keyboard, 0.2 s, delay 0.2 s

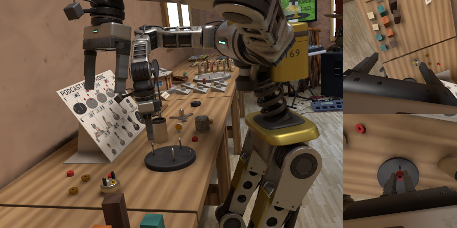R -115 344 973, 0 100 0, -10 0 100, 21. L -155 108 642, -20 96 -18, -68 0 73, 110. Base. Camera 1256, -4 28 96, 99 13 0

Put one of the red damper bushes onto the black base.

R> f8 x10
